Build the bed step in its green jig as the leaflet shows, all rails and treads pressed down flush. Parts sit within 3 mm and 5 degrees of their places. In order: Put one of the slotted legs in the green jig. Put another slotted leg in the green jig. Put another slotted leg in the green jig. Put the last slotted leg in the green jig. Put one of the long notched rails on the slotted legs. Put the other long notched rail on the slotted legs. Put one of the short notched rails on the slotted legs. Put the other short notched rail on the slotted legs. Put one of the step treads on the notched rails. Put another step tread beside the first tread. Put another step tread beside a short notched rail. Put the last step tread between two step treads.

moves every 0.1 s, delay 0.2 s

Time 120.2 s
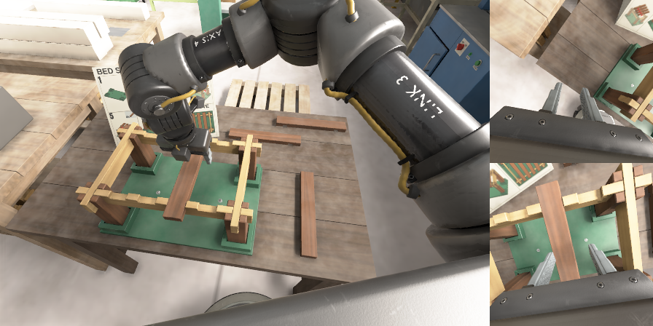C553 R471619345504597525599500485064e525524330 L350614316492594533597500525036e341544235 E490553

R556498508
R557500508
R557502508501501499500
R556507508
R554511508e547504505
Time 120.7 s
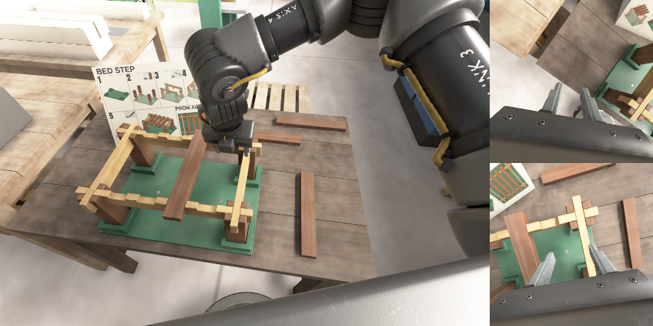C553 R498617349504596526599501484064e551521337 L350614316492594533597500525036e341544235 E490553

R553517508501500499500e545508504
R552521508e544513503
R551525507501501500500e545518502
R551526507501501500500
R551526507
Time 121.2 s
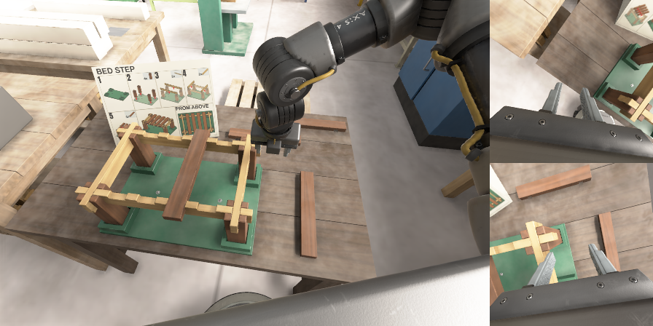C553 R525625352505596528599500484064e574526339 L350614316492594533597500525036e341544235 E490553

R550525507501501499500
R544521506e546525492
R537518505502501500500e541525491
R525512504e530518492
R517508503
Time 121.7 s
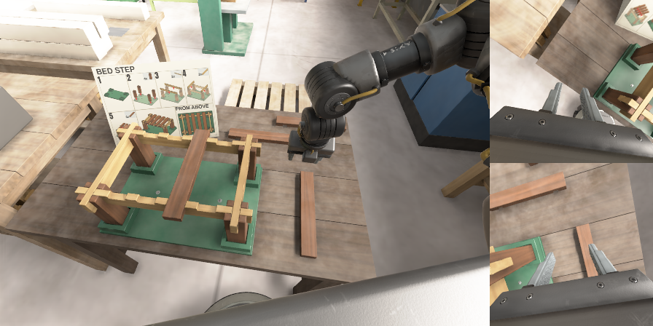C553 R548637356506595529598500482064e597537336 L350614316492594533597500525036e341544235 E490553

R507504501
hold
hold
hold
hold
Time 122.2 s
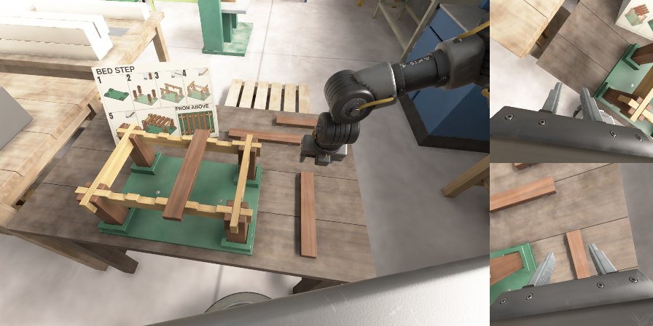C553 R555640357506595531598500482064e601540334 L350614316492594533597500525036e341544235 E490553

B496500501
B483500504
B467500507
B456500507
B456500506
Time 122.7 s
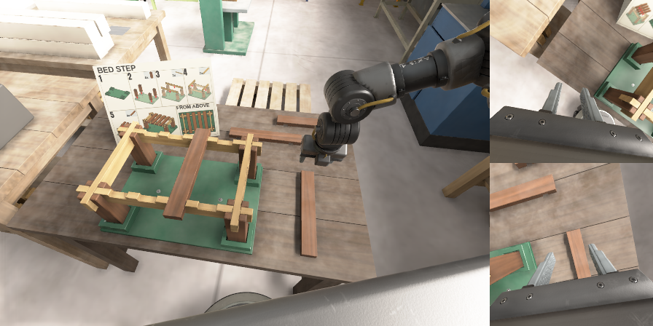C553 R555641355506595530598500482064e601540330 L350615315492594532597500525036e342543230 E490553

B464500505
B481500502
hold
hold
hold
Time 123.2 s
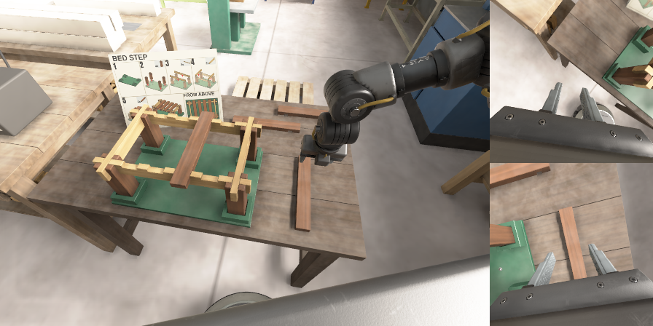C553 R554639357506595531598500482064e601540337 L350613317492594534597500525036e341544238 E490553

hold
hold
hold
hold
hold
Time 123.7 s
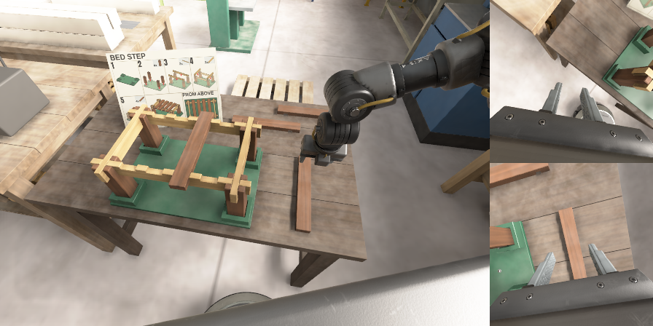C553 R554640357506595531598500482064e601540336 L350614316492594533597500525036e341544236 E490553

hold
hold
R500504496
R499511495
R498523491
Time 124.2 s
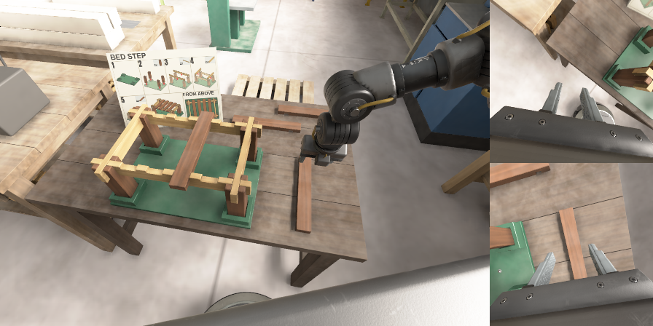C553 R554640357506595531598500482064e601541335 L350614316492594533597500525036e341544235 E490553

R497531488
R498539487
R498541490
R499542494e502542498
R499540498e503540496
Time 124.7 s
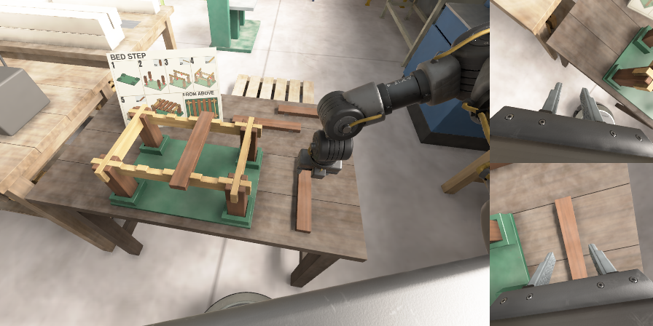C553 R553654352506595530598500482064e598553336 L350614316492594533597500525036e341544235 E490553

R501536500e501531496
R501529500
R500520499
R500512499
hold
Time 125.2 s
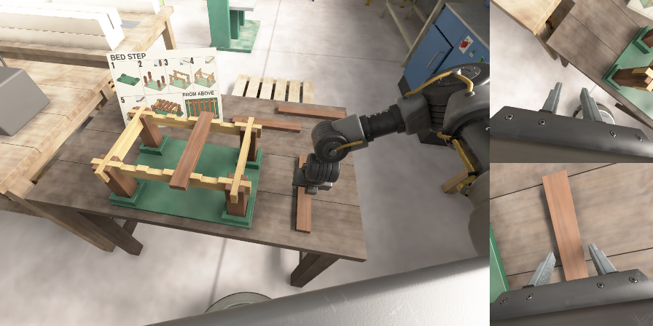C553 R553672351506595530598500482064e598568335 L350614316492594533597500525036e341544235 E490553

hold
hold
R500500500500500500467
hold
hold
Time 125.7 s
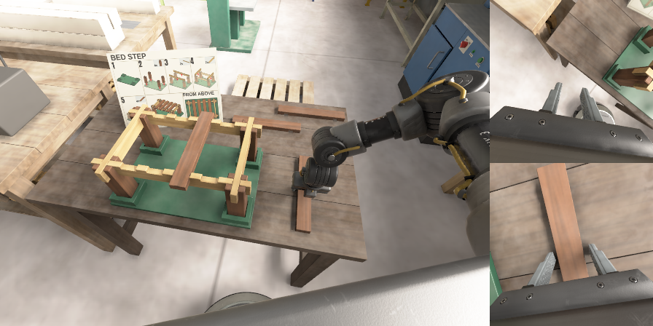C553 R553674351506595531598500482064e598569335 L350614316492594533597500525036e341544235 E490553

hold
hold
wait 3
R500495500
R499488500
R497478501
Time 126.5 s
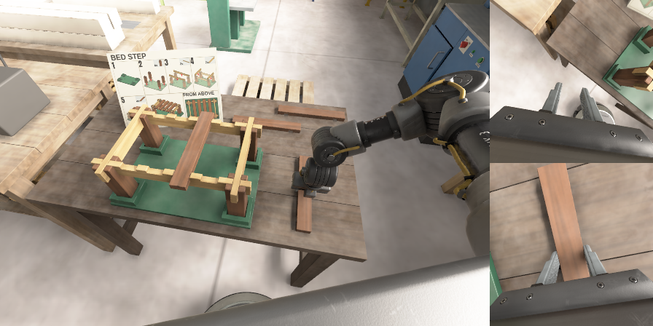C553 R553674351506595530598500482045e598568335 L350614316492594533597500525036e341544235 E490553

R495469501
R489460501
R483454502500500500500e486465509
R475452504e476462510
R470453505
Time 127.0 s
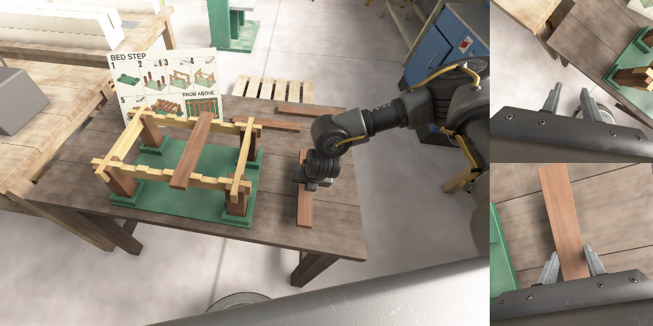C553 R550660351505595531598500482045e596558337 L350614316492594533597500525036e341544235 E490553

R467454505
R466453505e465457505
R466454505e463452502
R466454504e466456499
R465455504e468457496
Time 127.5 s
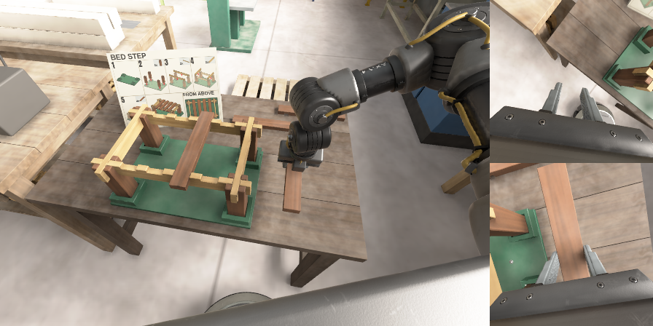C553 R535636353505595531598500482045e581537340 L350614316492594533597500525036e341544235 E490553

R465458505e465456492
R462465506
R458473506
R452484507
R448492508
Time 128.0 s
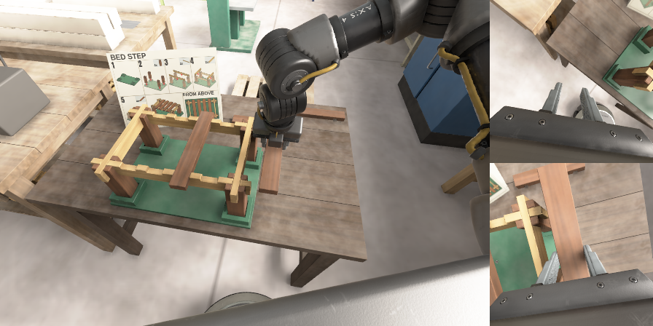C553 R517617356506595530598500482045e564520338 L350614316492594533597500525036e341544235 E490553

R447500508
R448503508e451508494
R453508506e455510493
R462512505e463513494
R474517503e474517497
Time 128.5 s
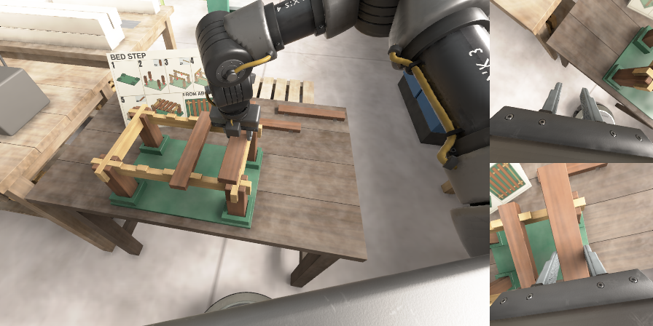C553 R492615360506595530598500482045e540522335 L350614316492594533597500525036e341544235 E490553

R485518503501500501500e484515499
R494516502
R499510501
R501505499
hold
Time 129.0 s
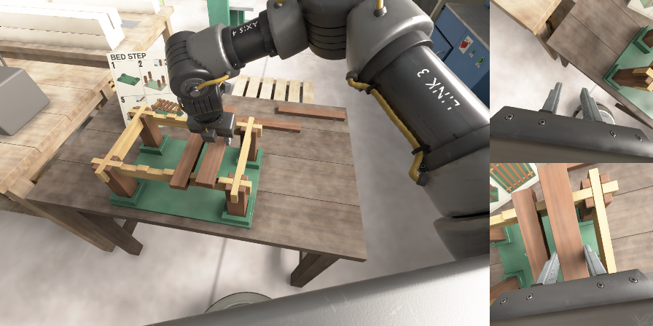C553 R482623361505595531598500482045e532529334 L350614316492594533597500525036e341544235 E490553

hold
hold
R500500500
R500502500
R500504500
R501505500
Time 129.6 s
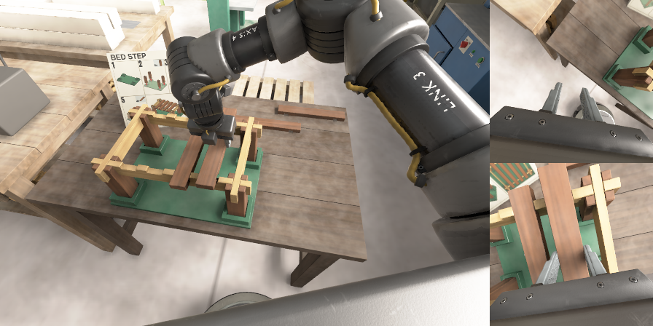C553 R482624361505595531598501482045e532530335 L350614316492594533597500525036e341544235 E490553

R501505500
R501505500
R500506500
R500506500
R500506500
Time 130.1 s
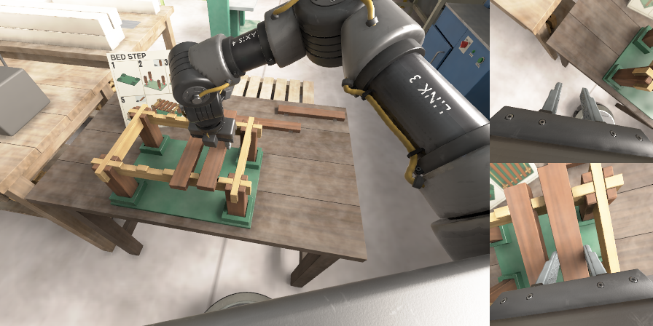C553 R482627362505595531598500482045e531532335 L350614316492594533597500525036e341544235 E490553

R500505500
R500505499
R500507500
R501507501
R501506500
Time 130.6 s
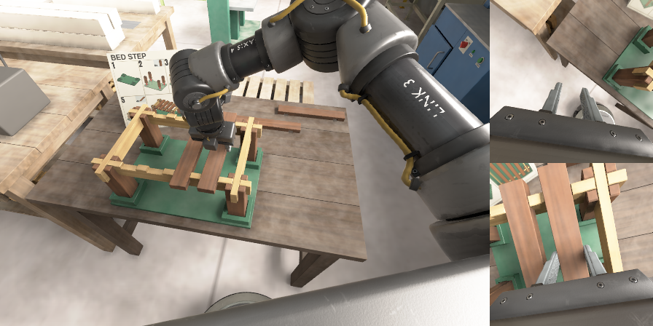C553 R482630362505595531598500482045e531534336 L350614316492594533597500525036e341544235 E490553

R500506500
hold
hold
hold
R500503500
